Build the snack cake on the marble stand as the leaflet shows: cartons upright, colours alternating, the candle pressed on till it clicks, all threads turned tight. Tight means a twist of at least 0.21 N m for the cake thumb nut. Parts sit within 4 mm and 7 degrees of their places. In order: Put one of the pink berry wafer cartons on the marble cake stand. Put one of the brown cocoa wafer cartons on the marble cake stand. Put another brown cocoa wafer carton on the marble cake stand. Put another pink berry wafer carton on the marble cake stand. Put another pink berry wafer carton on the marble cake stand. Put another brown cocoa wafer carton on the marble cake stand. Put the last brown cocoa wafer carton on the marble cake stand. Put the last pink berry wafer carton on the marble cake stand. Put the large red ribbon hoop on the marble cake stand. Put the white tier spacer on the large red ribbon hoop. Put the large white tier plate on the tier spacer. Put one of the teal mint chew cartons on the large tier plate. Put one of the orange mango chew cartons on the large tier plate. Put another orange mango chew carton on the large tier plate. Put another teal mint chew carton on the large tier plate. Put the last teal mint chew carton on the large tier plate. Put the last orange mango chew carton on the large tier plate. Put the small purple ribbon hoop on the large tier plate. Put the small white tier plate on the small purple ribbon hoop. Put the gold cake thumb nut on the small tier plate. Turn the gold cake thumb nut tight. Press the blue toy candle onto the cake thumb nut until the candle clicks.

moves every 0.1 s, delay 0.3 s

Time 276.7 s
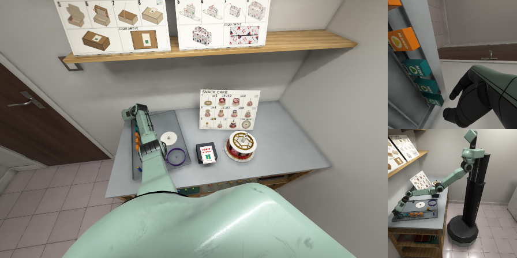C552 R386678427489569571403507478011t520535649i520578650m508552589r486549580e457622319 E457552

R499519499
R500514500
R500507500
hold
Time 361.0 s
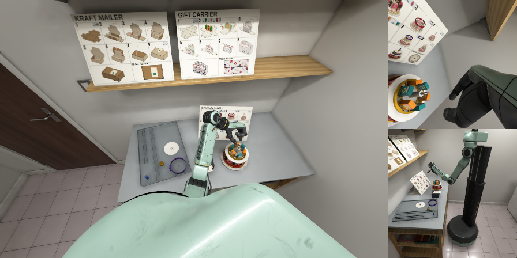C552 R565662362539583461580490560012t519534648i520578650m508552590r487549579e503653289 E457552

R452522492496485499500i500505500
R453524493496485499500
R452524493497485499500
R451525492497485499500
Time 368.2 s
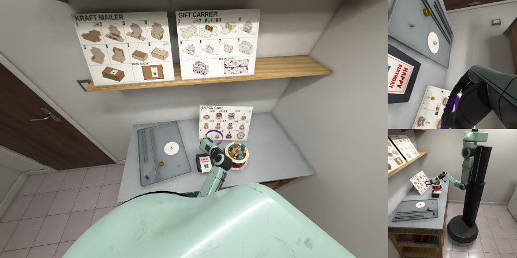C552 R531687370534565568411498546025t520526648i520585650m508554576r487551567e496664249 E457552

R552496482498486500500
R551498479498486500500
R548504477499487500500
R544510476499488500500
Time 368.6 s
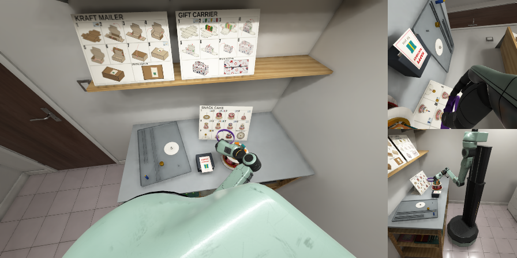C552 R554683365518564574403498525025t520526648i520585650m508554576r487551567e512661262 E457552

R534518479498491499500
R522525485498494499500
R511522492
R503510497t502519496i502482496
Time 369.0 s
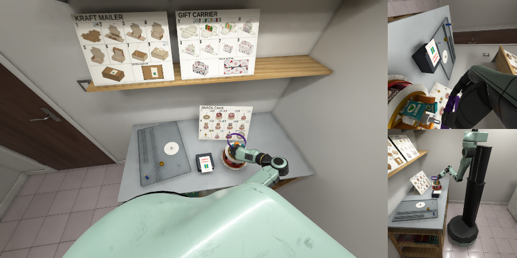C552 R574684355502564577400498505025t520526648i520585650m508554576r487551567e531654268 E457552

hold
hold
R499500500499500500500
R500500500
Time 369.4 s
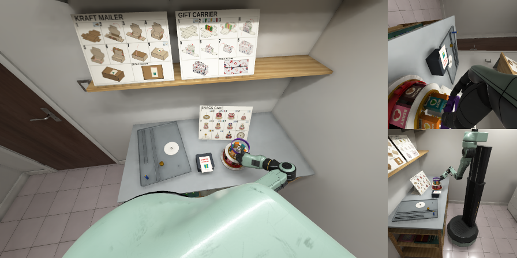C552 R581691351498564577400498499025t520526648i520585650m508554576r487551567e538650269 E457552

R500502500499499500500
R500510500499497500500
R501517500499496500500
R501517500499497500500
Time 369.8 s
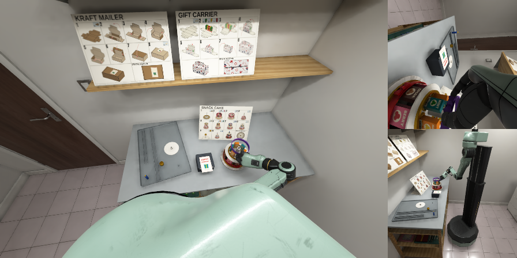C552 R581691351498565576400499499025t520526648i520585650m508554576r487551567e537650270 E457552

R500513500
hold
hold
R500500500
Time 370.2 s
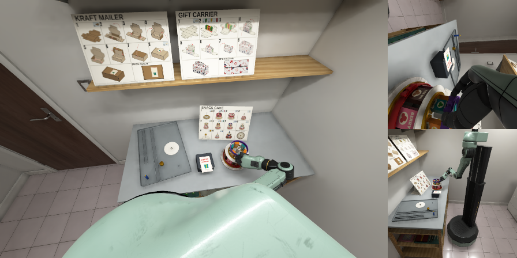C552 R581697351495566575400498494025t520526648i520585650m508554576r487551567e540648271 E457552

hold
R500502500
R500510500500500499500
R500517499500500498500
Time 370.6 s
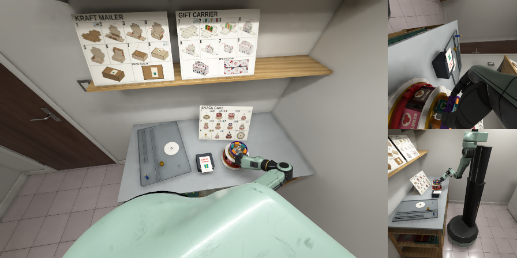C552 R581699351495566575400498494025t520526648i520585650m508554576r487551567e540648272 E457552

R500516499
R500511499
R500505500
hold
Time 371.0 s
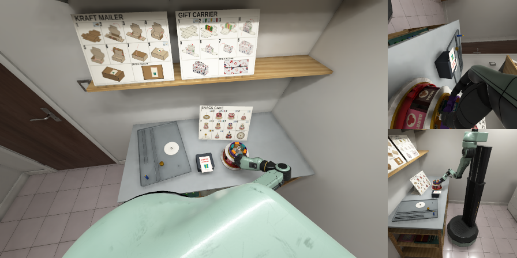C552 R581703351495566575400500494025t520526648i520585650m508554576r487551567e540648272 E457552

R500500500
hold
hold
hold
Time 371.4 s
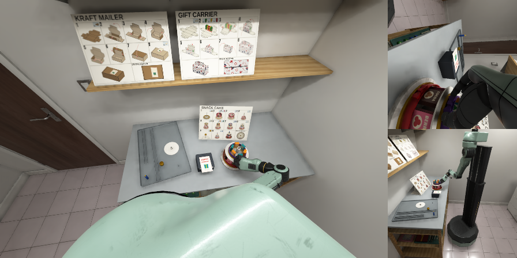C552 R581706351496566575400500494025t520526648i520585650m508554576r487551567e541648272 E457552

hold
R500500499
hold
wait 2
R500499501501499499500
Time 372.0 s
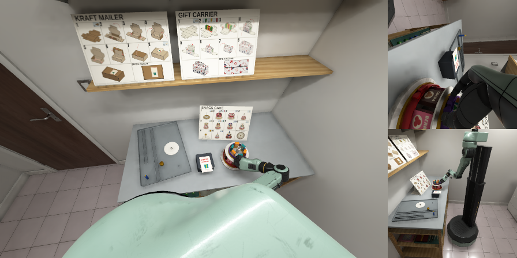C552 R581706351496566575400500494025t520526648i520585650m508554576r487551567e541648272 E457552

R500499501501498499500
hold
hold
Rt501514497i502486497
Rt500505499i500495499
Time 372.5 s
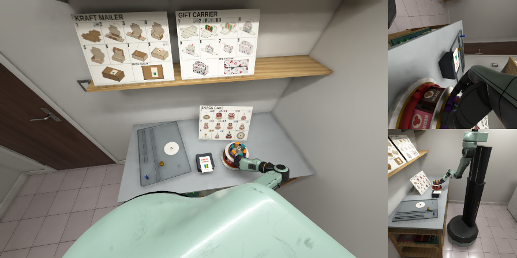C552 R581706351495566575400501493025t520526648i520585650m508554576r487551567e541648272 E457552

Rt500499500i500501500
hold
Rt500499500i500501500
hold
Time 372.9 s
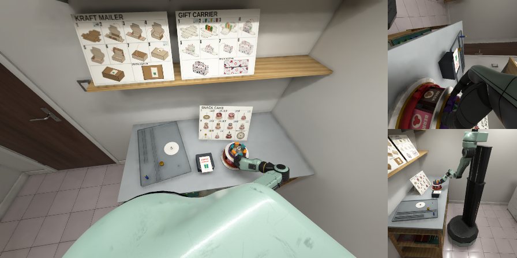C552 R581706351495566575400501493026t520525648i519586650m508554576r487551567e541648272 E457552

Rt500497500i500503500
hold
Rt500498500m500500501r500499501
Rm500499507r500498506
Rm500498509r500497508
Rm500499509r500498508
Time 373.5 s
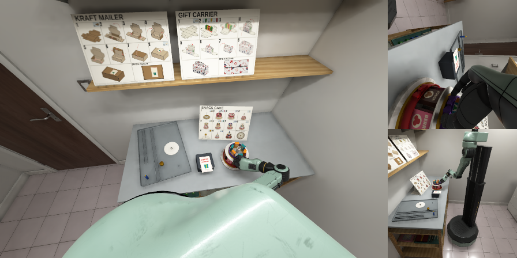C552 R581706351495566575400501493031t520522648i519590650m508554576r487551567e541648272 E457552

Ri500501500m500500506r500500506
Rm500501504
Rr500500502
R500498500t500501500i500499500m500500502
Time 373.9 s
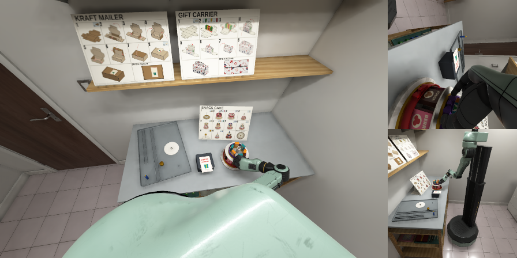C552 R581706351495566575400501493031t520521648i519590650m508552585r487548575e541648272 E457552

R500485500t500505500i500495500r500500501
R498471500
R491466503498503500500i500496500
R483467506497506500500t499503500i500496500
